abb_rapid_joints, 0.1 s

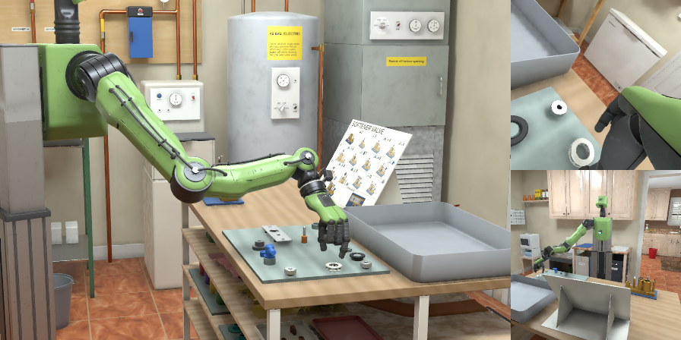R joints 22 39 74 -91 76, 488 -556 878, 0 0 -100, 1 -100 0, 33, tips 15 14 124, 15 80 126, 6 44 74, -10 40 66. Torso joints 743. Base. Camera -652 -1911 1401, 55 82 -18, 83 -56 0
MoveAbsJ [22.1,39.0,73.6,-91.1,75.9], vmax, fine, tool0;
g_MoveTo 33.3;
Set_thumb [15.2,13.7,124.4];
Set_index [14.7,80.4,125.7];
Set_middle [6.2,43.6,74.4];
Set_ring [-10.0,40.4,66.1];
Set_torso [743.2];
Set_base [0.0,0.0,0.0];

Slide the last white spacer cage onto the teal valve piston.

MoveAbsJ [22.0,39.3,72.8,-90.1,76.2], vmax, fine, tool0;
Set_thumb [15.3,13.6,124.3];
Set_index [14.5,80.0,125.7];
Set_middle [6.2,43.6,74.5];
Set_ring [-10.0,40.4,66.2];
